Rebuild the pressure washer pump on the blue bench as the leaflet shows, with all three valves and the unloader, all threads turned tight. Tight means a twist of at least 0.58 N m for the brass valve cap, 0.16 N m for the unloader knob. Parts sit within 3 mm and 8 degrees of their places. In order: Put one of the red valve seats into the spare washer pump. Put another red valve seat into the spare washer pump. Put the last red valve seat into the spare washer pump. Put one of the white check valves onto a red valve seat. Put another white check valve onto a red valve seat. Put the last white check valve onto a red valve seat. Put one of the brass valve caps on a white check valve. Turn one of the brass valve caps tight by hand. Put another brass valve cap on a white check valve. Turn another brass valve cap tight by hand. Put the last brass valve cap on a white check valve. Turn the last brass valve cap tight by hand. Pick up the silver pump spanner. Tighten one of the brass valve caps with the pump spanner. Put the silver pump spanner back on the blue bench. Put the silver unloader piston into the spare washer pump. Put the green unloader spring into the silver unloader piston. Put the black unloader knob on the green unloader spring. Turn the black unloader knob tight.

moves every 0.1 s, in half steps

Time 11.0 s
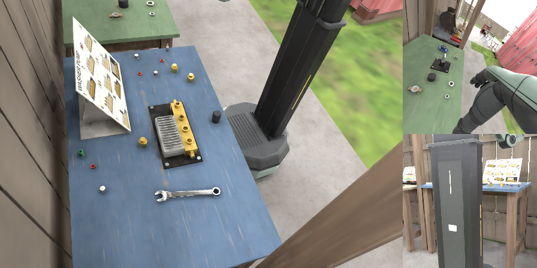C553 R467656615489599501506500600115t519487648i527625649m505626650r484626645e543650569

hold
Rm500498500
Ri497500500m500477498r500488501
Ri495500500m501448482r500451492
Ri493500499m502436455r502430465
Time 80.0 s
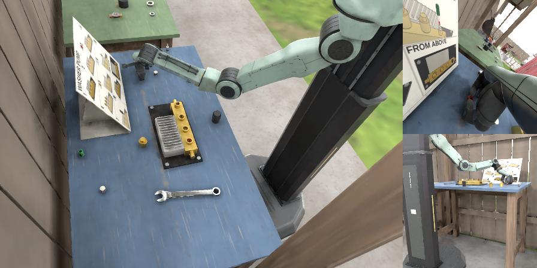C553 R453738513497600505470495595003t522539627i524571630m508552586r487549576e550688457

Ri501492497m500500496r500500497
Rm500500496r500500497
R500504500t501508498m500500496r500501497
R499500498499498498500m500500496r500501497
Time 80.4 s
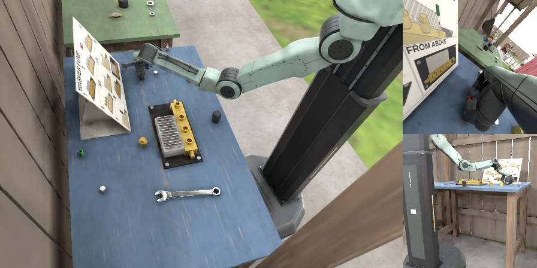C553 R453738513497600505470494595003t522539627i524570630m508552581r487549572e550688457

R499494498
R500488500m500501497r500501497
R500482500
R502480499
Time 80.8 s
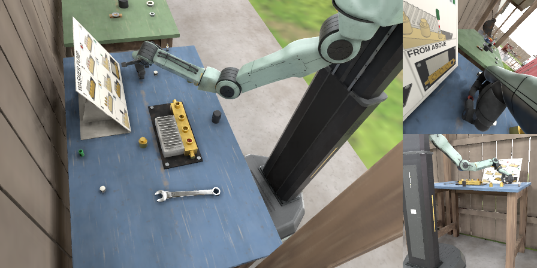C553 R453736513498600505469495595003t523539628i524571630m508553577r487550569e549688457

R500482500m500501499r500502499
R500488500
R500492500
hold
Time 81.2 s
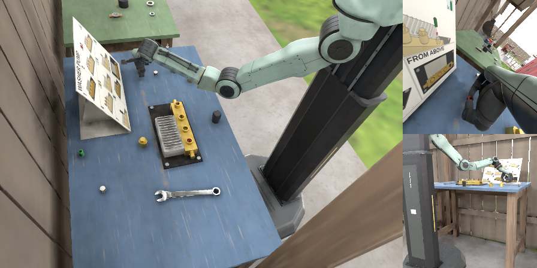C553 R453733513498600505469495595004t523539628i524571630m508554576r487552568e549687457

hold
hold
R500490500
R504478498503498501500
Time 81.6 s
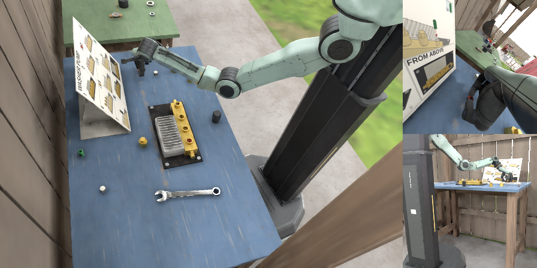C553 R453731513498600505469495595004t523539628i524571630m508554576r487552568e549687457

R517464489506494506500
R530456476508490510500
R539452472508486511500
R543450470511484512500
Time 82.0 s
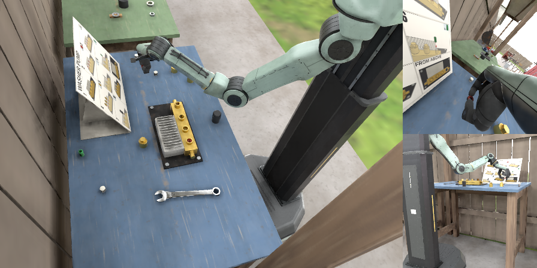C553 R459721508489599511462486591004t523539628i524571630m508554576r487552568e558695453

R548450467511482512500
R551446465510482515500
R554444461510480518500
R557444450510478518500
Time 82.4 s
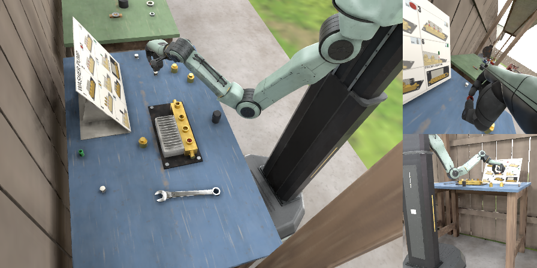C553 R470709500475595516451473583004t523539628i524571630m508554576r487552568e572705448

R562444439510478518500
R560452426507478517500
R553466414503478514500
R544482405500478509500
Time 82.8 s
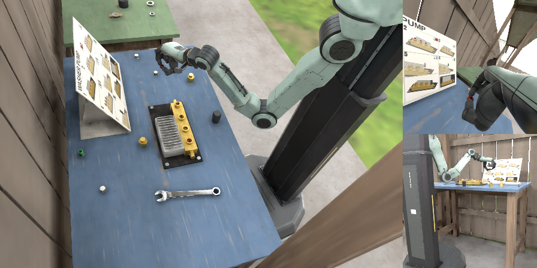C553 R482699483461591516442463573004t523539628i524571630m508554576r487552568e589712442

R535498401497480504500
R531510399496484497500
R529516400496484493500
R532522400496484489500
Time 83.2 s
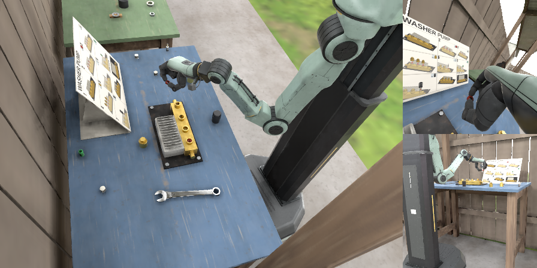C553 R489701461461592510433465565004t523539628i524571630m508554576r487552568e599715436

R537528402496486484500
R542532406495486478500
R544534410497486474500
R546536413498488471500
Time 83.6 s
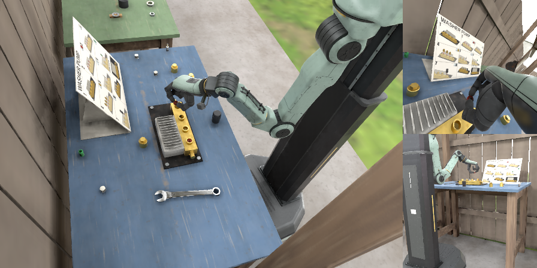C553 R498707443473596506424475560004t523539628i524571630m508554576r487552568e604715434

R546540418497490470500
R541542429498492471500
R534542442498494476500
R522540465498496483500
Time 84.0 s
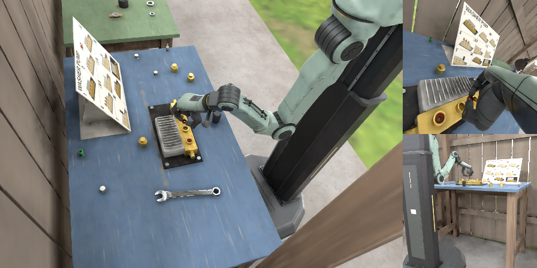C553 R508717426493600504417492555004t523539628i524571630m508554576r487552568e604715431

R508536486t500507496
R501524497
hold
hold
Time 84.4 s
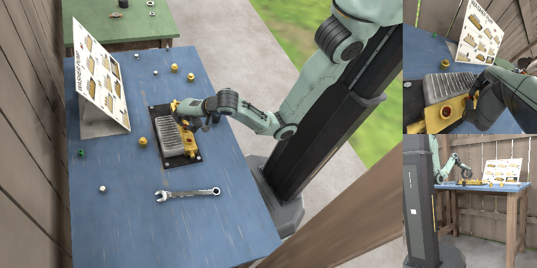C553 R509721426495600503416494555004t522539628i524571630m508554576r487552568e606716432

R502504499
R504506498
R502508499
R500508500
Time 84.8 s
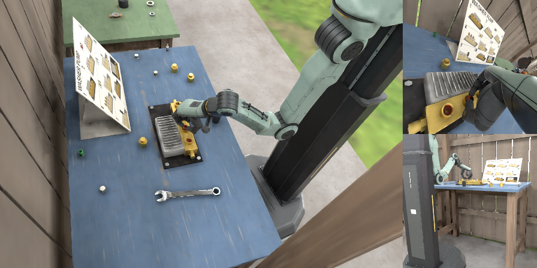C553 R509722425495600503416494555004t522539628i524571630m508554576r487552568e607716432

R500506500
hold
hold
Rt500504499i501496498
R500502500500498500500t500499500i500499500
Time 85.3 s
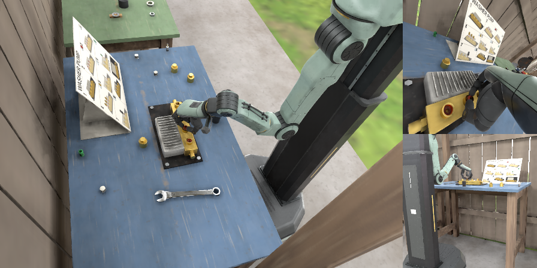C553 R509723425495600503416494554004t522539628i524571630m508554576r487552568e607716432

Ri500501500
Rt500499500
Rt500499500i500502500
R500502500499498498500
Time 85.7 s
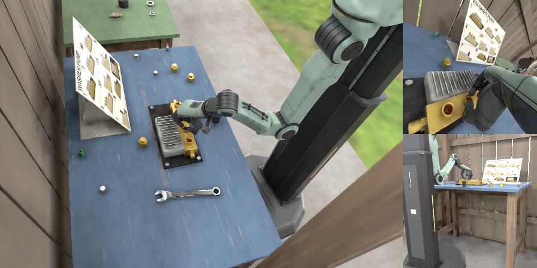C553 R509723425495600503416494554006t522538628i524571630m508554576r487552568e608716432

Rt500494500i499507500m500500501r500500501
R500498500t500492502i498509500m500499506r500498505
R500490500i498509501m500500507r500499506
R500480500t501498501i500503501m500500507r500499506
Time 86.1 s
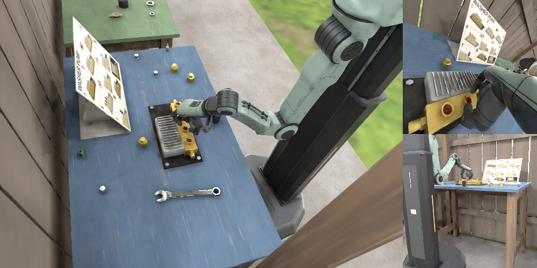C553 R509722425496600503415495553018t522530629i523581631m508553582r487551573e607716432

R502466508t500502499i500499500m500500507r500499506
R506456519503502501500t500501499i500499499m500499506r500498506
R515468549505500502500t500504499i500496499m500499503r500498503
R524488576507496501500t500501500i500499500m500500502r500499502
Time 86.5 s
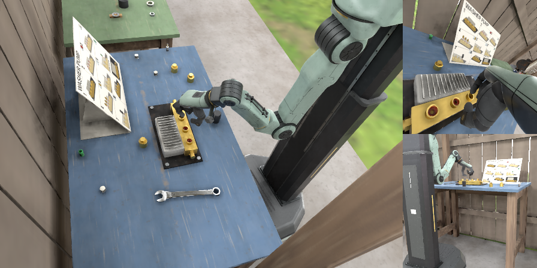C553 R511715431495600505416493553015t522532628i523580630m508552589r487549579e605716432

R529502594509494500500t500503499i500497499m500500499r500500499
R532510599509494500500t500500501i500501500m500500501r500500501
R534512595508492502500
R534508591508492502500t500499501
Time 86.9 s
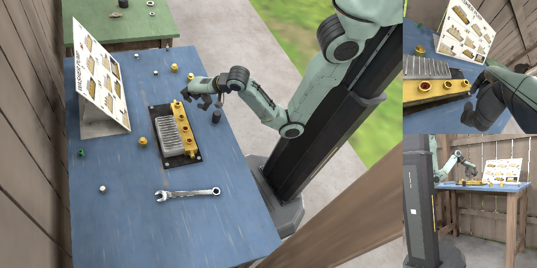C553 R517716452494599510413490548013t522534629i523579630m508552589r487548579e616716435

R535504584508490502500
R532504578507490501500
R532502576507490501500
R531500572508488502500
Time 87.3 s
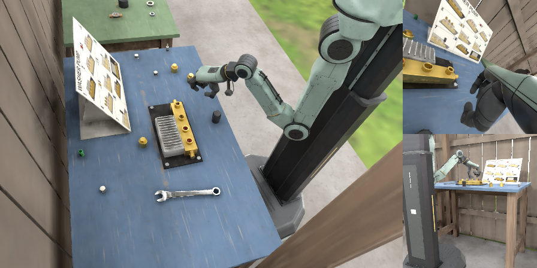C553 R525717470492599514409487540013t522533629i523579630m508552590r487548580e623716433

R531500569505488502500
R533500569505488502500
R534498570505488502500
R537500571505490502500
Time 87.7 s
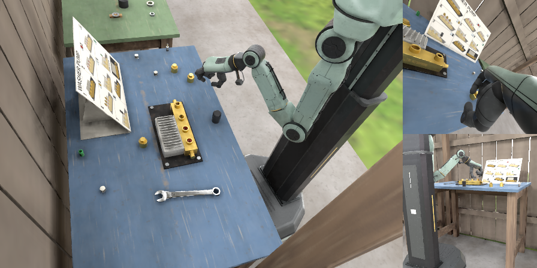C553 R532717486489598516406485530013t522533629i523579630m508552590r487548580e623716431

R539500572505492502500
R543500574505494502500
R549502576506496503500
R555504579506500503500
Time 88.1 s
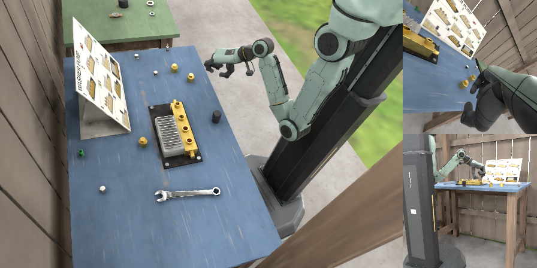C553 R543717504485597520405480524013t522533629i523579630m508552590r487548580e620716432

R560504581506504503500
R566504578506510503500
R565506572506512503500
R557506562506512503500
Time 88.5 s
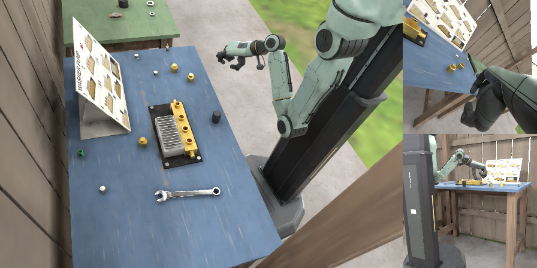C553 R557718521483595525407476529013t522533629i523579630m508552590r487548580e618716434

R549506551505510502500
R537504539504508500500
R523502526504506498500
R510502510502504499500
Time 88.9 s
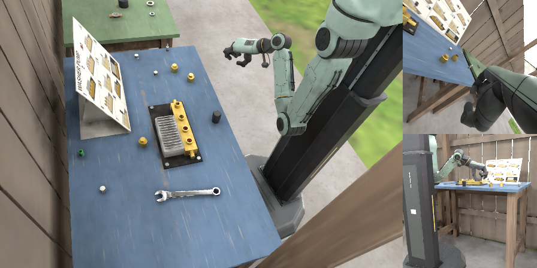C553 R564719529483595528409474533013t522533629i523579630m508552590r487548580e617716436

R501500502
hold
hold
R500500500
R500504500
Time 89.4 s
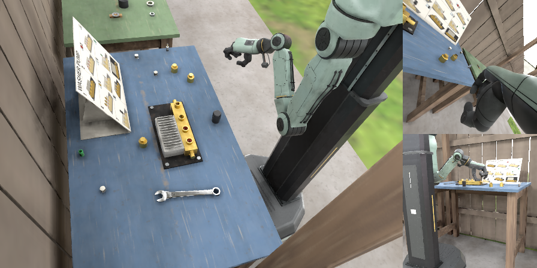C553 R564719529483594528409474533013t522533629i523579630m508552590r487548580e617716436

R500510500e500510500
R500518500e500520500
R500524500e501526502
R500528500e500532500
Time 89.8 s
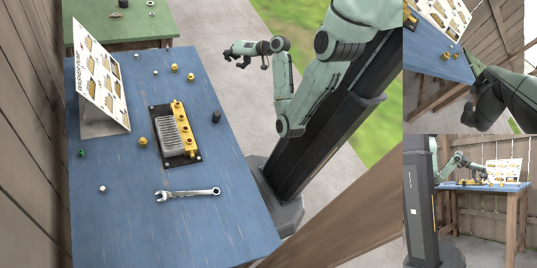C553 R564722529483594528409474533013t522533629i523579630m508552590r487548580e617720435

R500534500e500538500
R500540500e500540500
R500546500e501540497
R500552500e502540492
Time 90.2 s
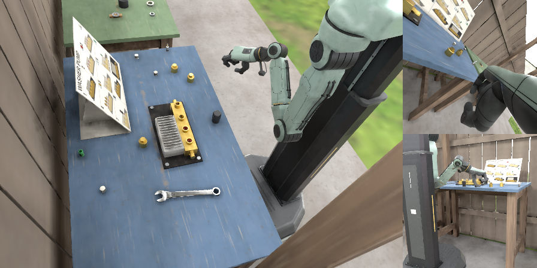C553 R564731529483594528409474533013t522533629i523579630m508552590r487548580e617728435

R502546499e502540495
R502542499e501540497
R500540500e500540500
R500540500e500540500
